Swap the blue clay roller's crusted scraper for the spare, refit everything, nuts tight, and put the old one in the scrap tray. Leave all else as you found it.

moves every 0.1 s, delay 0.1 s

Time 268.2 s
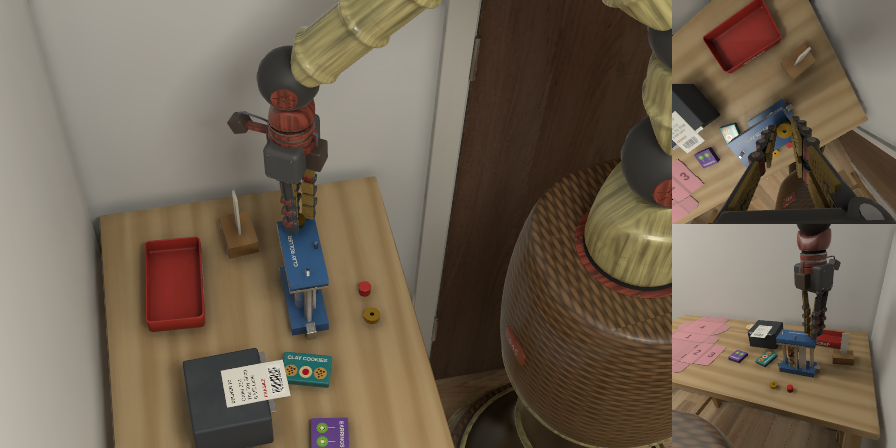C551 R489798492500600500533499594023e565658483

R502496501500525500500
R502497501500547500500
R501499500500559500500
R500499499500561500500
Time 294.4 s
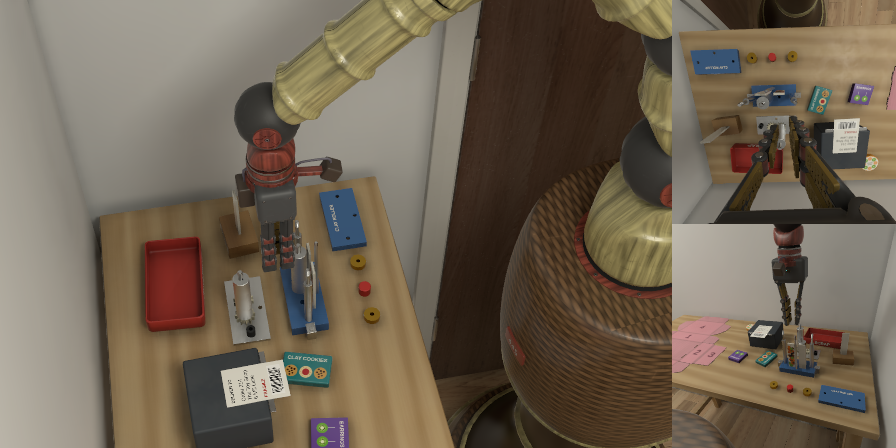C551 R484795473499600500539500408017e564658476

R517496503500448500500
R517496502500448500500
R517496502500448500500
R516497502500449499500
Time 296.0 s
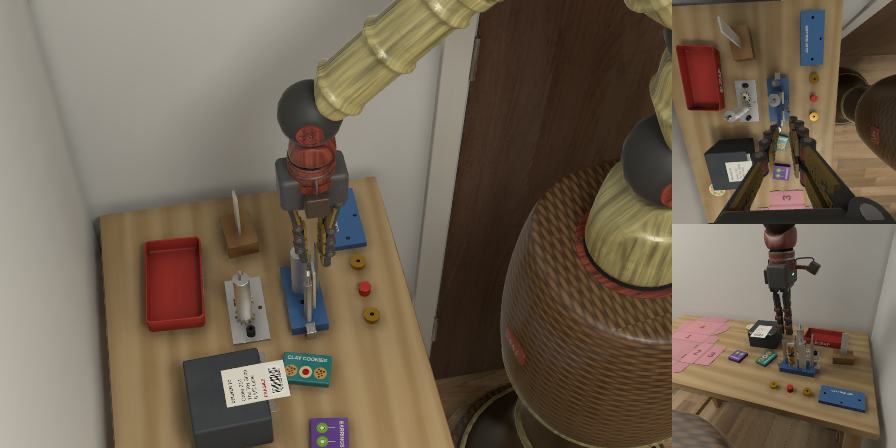C551 R496796475500600500598500520017e572655476

R501519502
R501526501
R500525501
R502520500
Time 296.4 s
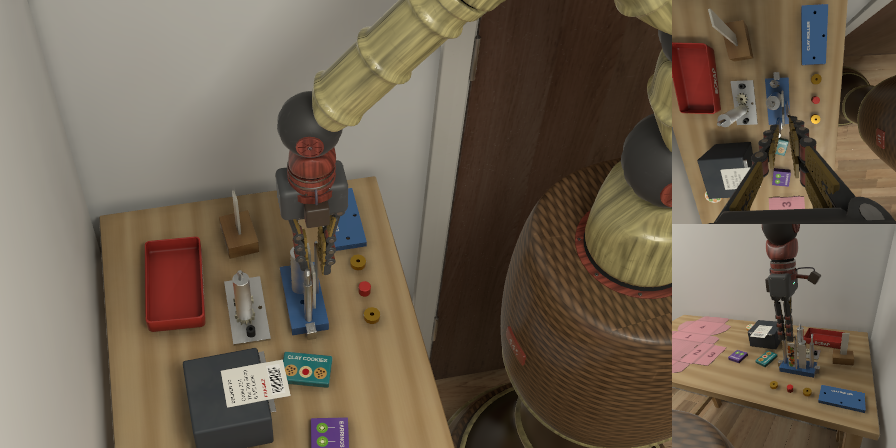C551 R495804475500600500598500520017e565659476

R502513500500500500483
hold
hold
hold
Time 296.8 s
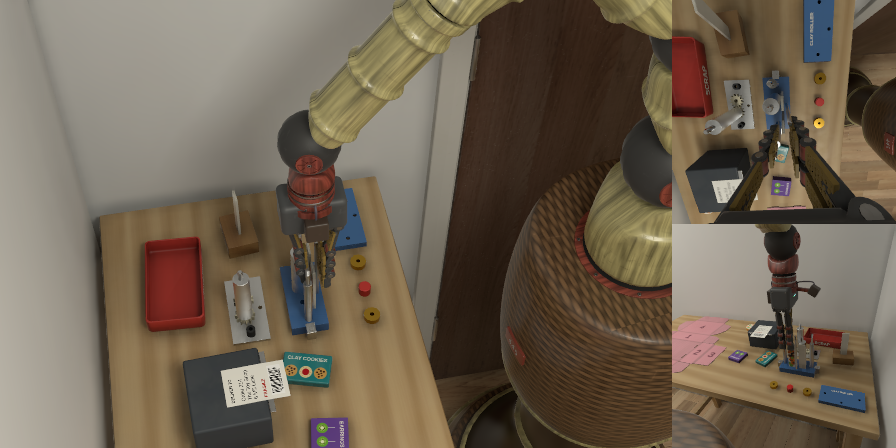C551 R495809475500600500598500520017e563660476

hold
R501499500
hold
hold
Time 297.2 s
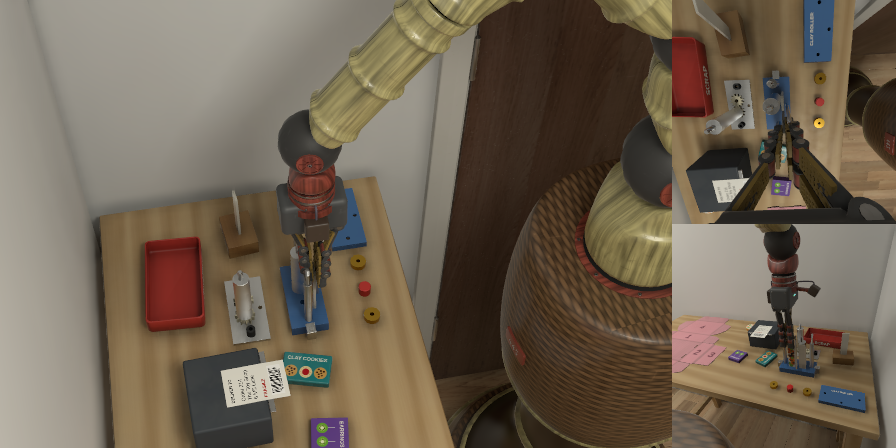C551 R495809475500600500598500520003e563660476

hold
R501488501
R501477501
R501467500
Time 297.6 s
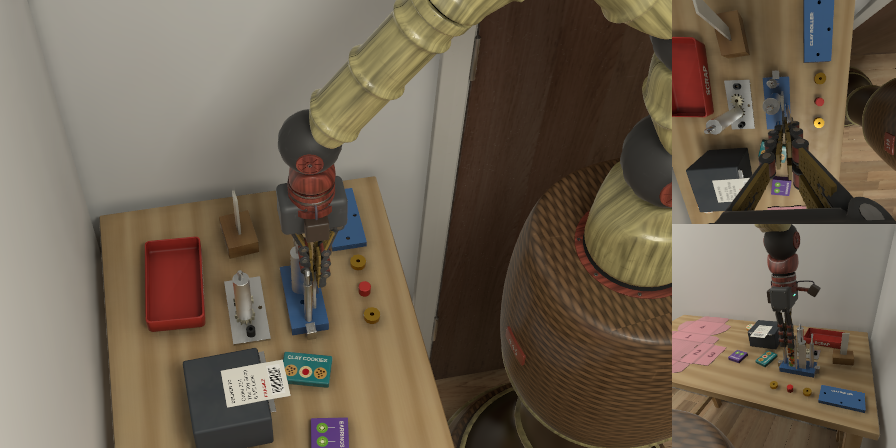C551 R495807475500600500598500520002e566658477

R501465500
R494466499
R485471497
R470483496503500500500
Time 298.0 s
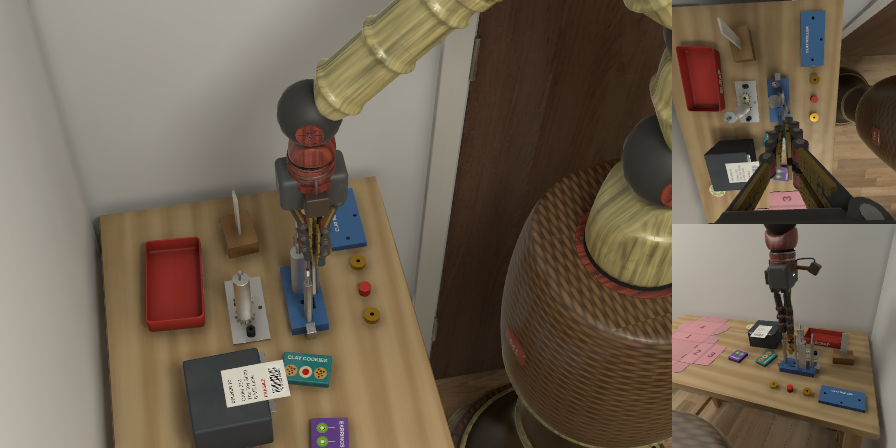C551 R494793475500600500598500520002e571654476

R457496497508500501500
R451510500518501502500
R450517503526502504500
R451520505530502506500
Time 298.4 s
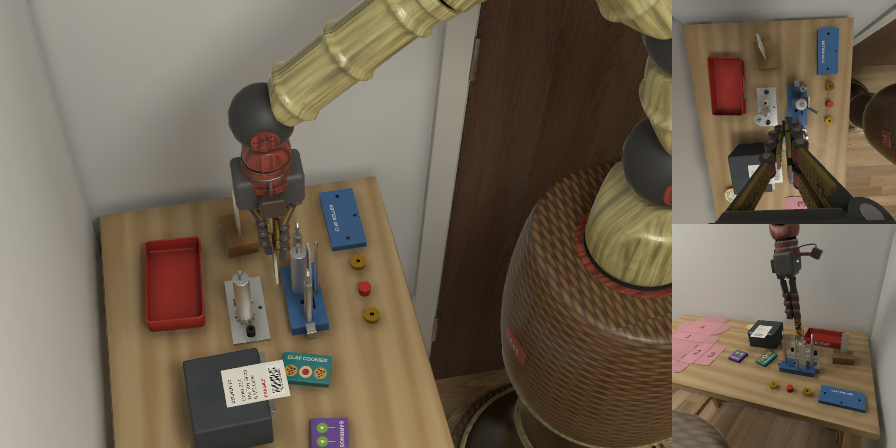C551 R476793474500599517598497518002e556662470

R452520506531501507500
R452522506531501507500
R453523506530501507500
R457522505528501506500
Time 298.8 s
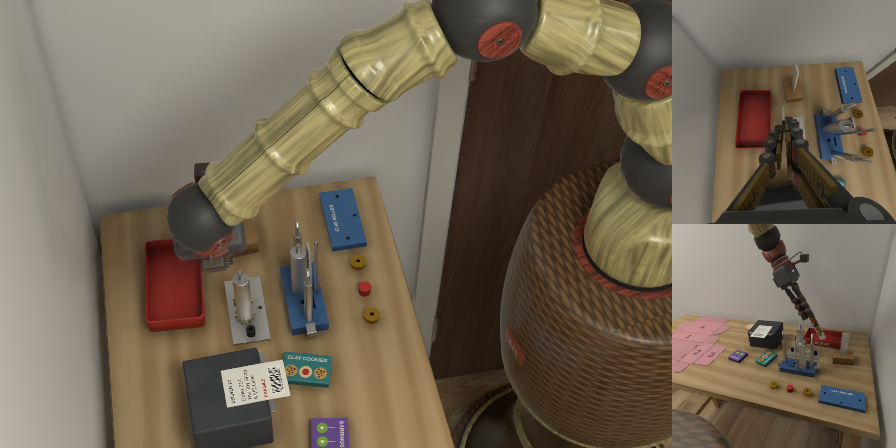C551 R455802476494582557599497514002e536683456

R464520505524500506500
R476515504516499504500
R488510503508499503500
R497504502503499502500
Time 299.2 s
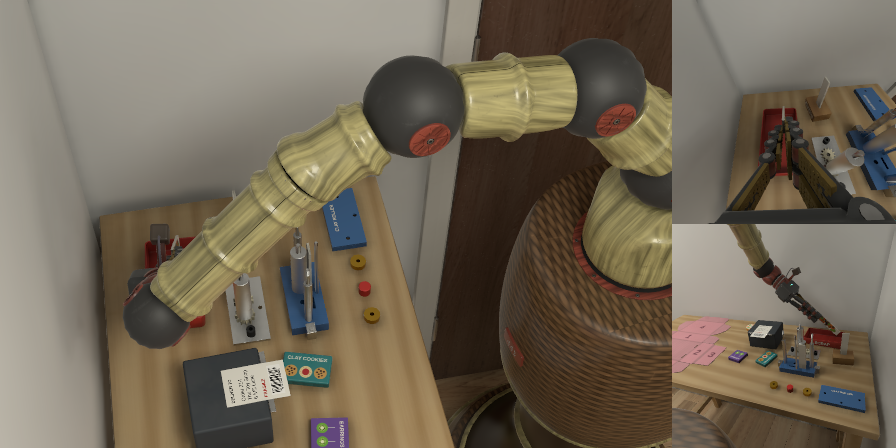C551 R441811477490562578599499513002e525700448

hold
hold
hold
hold
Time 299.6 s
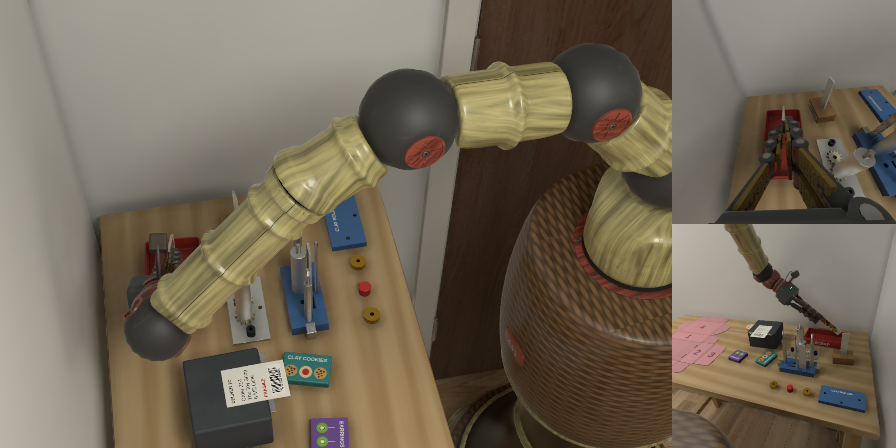C551 R441811477489561579599500514002e525701448

hold
hold
R501498502
hold
